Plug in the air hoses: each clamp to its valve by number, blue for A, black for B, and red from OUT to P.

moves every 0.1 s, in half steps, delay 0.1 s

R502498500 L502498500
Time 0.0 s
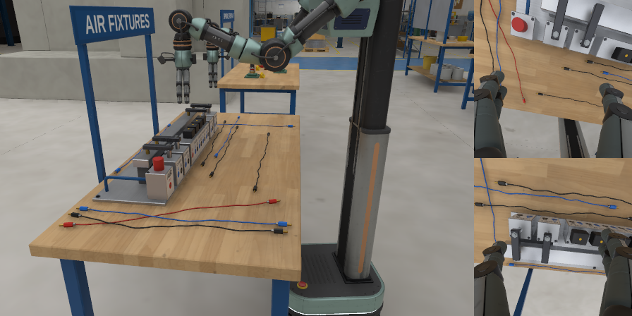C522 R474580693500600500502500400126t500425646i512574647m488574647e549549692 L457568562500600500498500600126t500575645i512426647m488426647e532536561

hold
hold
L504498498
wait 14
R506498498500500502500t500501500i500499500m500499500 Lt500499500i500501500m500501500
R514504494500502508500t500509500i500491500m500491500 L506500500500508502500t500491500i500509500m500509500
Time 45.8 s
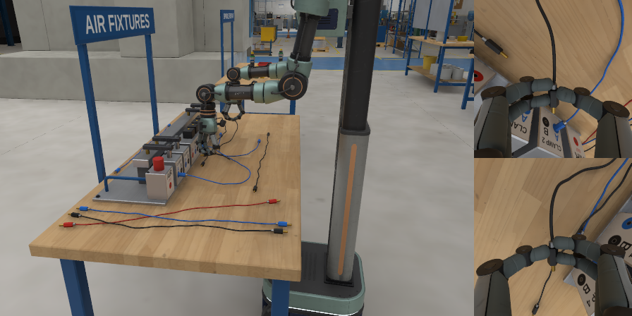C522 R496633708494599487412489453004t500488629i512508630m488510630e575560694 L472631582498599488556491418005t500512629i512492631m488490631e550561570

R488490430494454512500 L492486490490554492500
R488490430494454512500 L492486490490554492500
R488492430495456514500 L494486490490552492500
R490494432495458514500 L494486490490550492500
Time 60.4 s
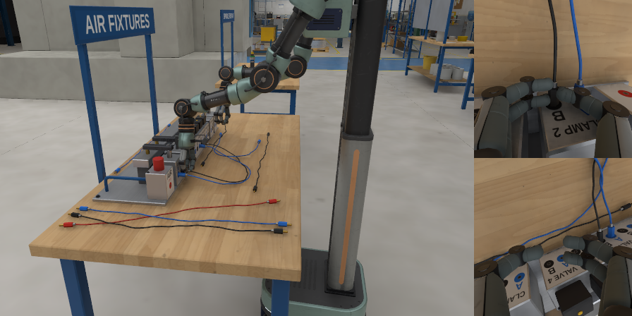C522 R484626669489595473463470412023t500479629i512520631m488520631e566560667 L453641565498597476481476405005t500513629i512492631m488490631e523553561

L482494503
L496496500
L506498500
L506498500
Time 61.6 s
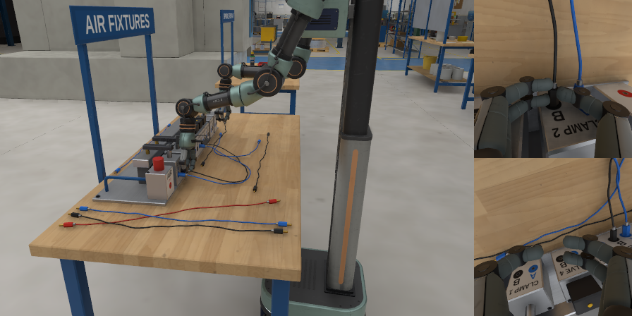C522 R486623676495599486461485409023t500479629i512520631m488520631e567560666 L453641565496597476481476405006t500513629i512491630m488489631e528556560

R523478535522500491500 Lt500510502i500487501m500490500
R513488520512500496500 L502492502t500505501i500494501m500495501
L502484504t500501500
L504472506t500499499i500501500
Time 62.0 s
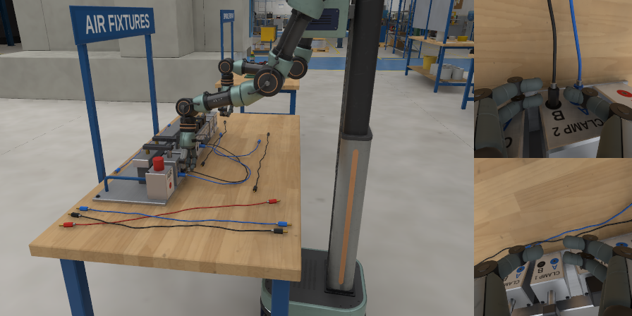C522 R490619683500600500461499408023t500479629i512520631m488520631e568561665 L454640565496597476481476405025t500522630i512479630m488480630e528556560

L508460506m500501500
L516452503
L522450501
L520456501
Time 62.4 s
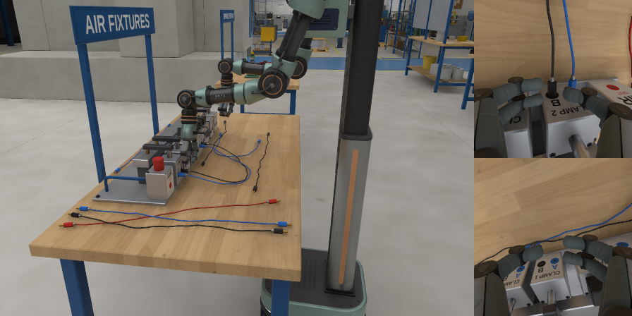C522 R490619683500600500461500408023t500479629i512520631m488520631e568560665 L456632566496597476481476405024t500521629i512480630m488480631e532557560

L516470499
L510486498
L504494498
hold
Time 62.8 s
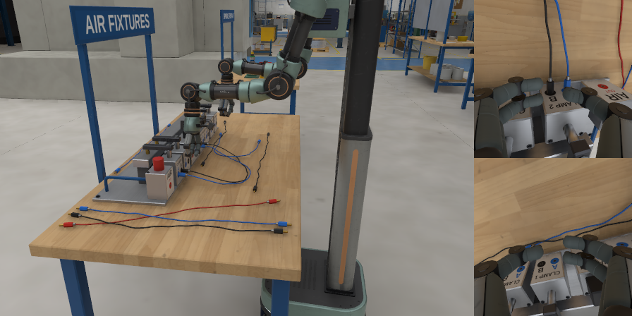C522 R490619683500600500461500408023t500479629i512520631m488520631e568560665 L458627566496597476481476405023t500521629i512480630m488480631e537559560

hold
B500500501
B500500511
B500500527
B500499545
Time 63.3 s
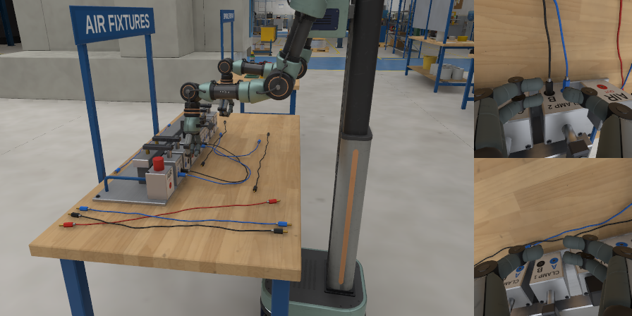C522 R489619682500600500462499408023t500479629i512520631m488520631e567560665 L459627565496597476482476405023t500521629i512480630m488480631e537559560

B500499556
B500499561
B500499556
B500499542
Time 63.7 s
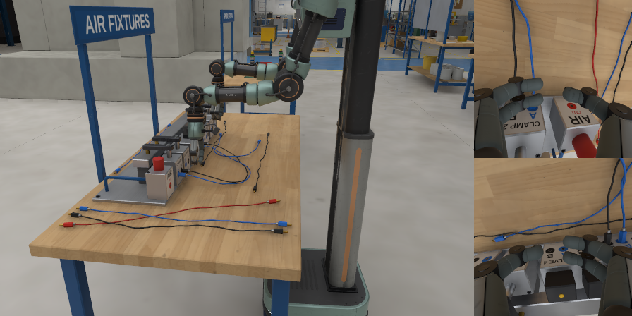C522 R478619666500600500476500403023t500479629i512520631m488520631e558560661 L466627546500597476496476403023t500521629i512480630m488480631e544559553

B500500524
R502498502500500500500
hold
hold
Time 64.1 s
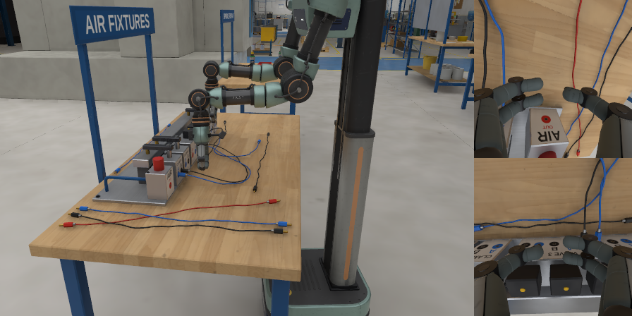C522 R474619657500600500484500401023t500479629i512520631m488520631e553560658 L471627536502597476504476403023t500521629i512480630m488480631e549559549

hold
hold
R504502514
R509506532500498500500
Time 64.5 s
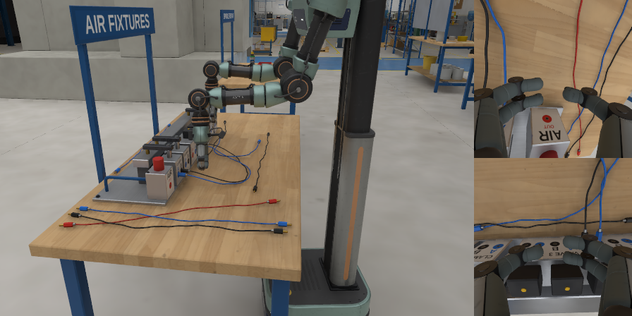C522 R474619657500600500484500401023t500479629i512520631m488520631e553560658 L470627537502597476504476403023t500521629i512480630m488480631e548559549

R516514555500496500500
R519518577500494500500
R521522591500494500500
R521522595500494500500
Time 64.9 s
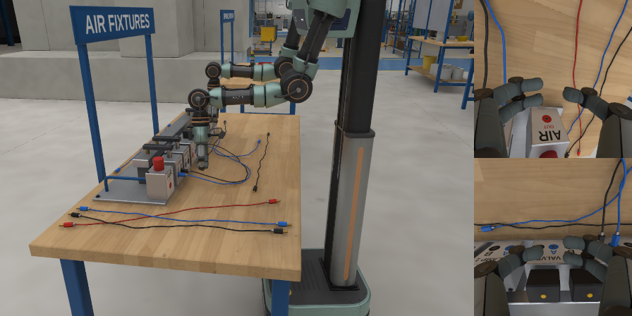C522 R476622668500600500486500401023t500479629i512520631m488520631e556561668 L470627537502597476504476403023t500521629i512480630m488480631e548559549

R523524595500494500500
R523524595500494502500
R521524595500494502500
R515522594500494500500
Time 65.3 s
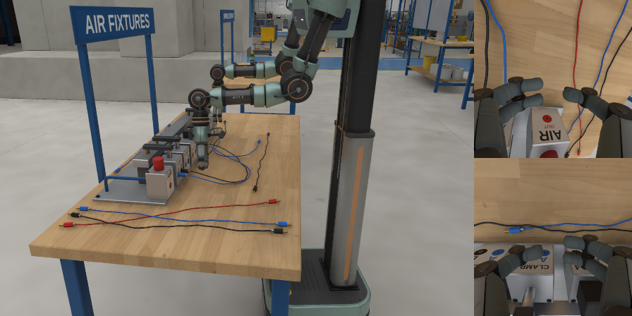C522 R480627688500600500491500400023t500479629i512520631m488520631e559559684 L470627537502597476504476403023t500521629i512480630m488480631e548559549

R505522590500494500500
R499522586500494500500
R496516562
R496510544502496502500
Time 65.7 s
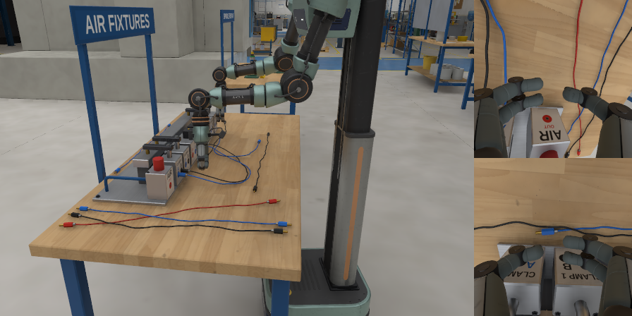C522 R482633707500600499495499400023t500479629i512520631m488520631e558554696 L471627537502597476504476403023t500521629i512480630m488480631e548559549

R499504518502498502500
hold
R502496498
hold
